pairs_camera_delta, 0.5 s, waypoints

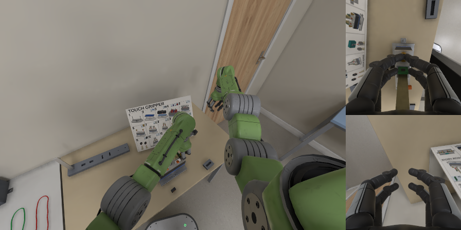R 279 -46 873, 0 67 74, -98 16 -14, 22, tips 18 -19 146, 18 19 147, -18 19 146, -18 -19 146. L 44 200 702, 1 67 74, 54 62 -57, 0, tips 18 7 146, 18 -6 146, -18 -18 146, -18 18 146. Base. Camera 815, 0 -67 -74

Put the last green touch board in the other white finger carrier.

R: position x=+0 y=+0 z=+1 rotation rx=+0.1 ry=-0.2 rz=-0.4 grip=-1 index index_x=+0 index_y=+1 index_z=+0 middle middle_x=+0 middle_y=+0 middle_z=+0 ring ring_x=+0 ring_y=+0 ring_z=+0 | L: position x=+0 y=+2 z=+3 rotation rx=+0.1 ry=+0.1 rz=+0.1 thumb thumb_x=+0 thumb_y=-2 thumb_z=-1 index index_x=+0 index_y=+4 index_z=-2 middle middle_x=+0 middle_y=+4 middle_z=-2 ring ring_x=+0 ring_y=-4 ring_z=-1 | base forward=+0 left=+0 turn_left=+0.0
